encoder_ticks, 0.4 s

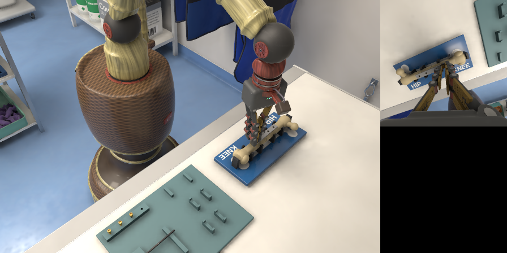R joints 20 20 12 85 0 62 -161, 617 -213 78, 0 0 -100, -62 -78 0, 7. Torso joints 42. Base. Camera 757 -825 730, -34 61 -72, 88 48 0
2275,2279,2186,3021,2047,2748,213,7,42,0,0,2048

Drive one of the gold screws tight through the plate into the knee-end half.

2271,2283,2189,3009,2048,2752,815,0,42,0,0,2048
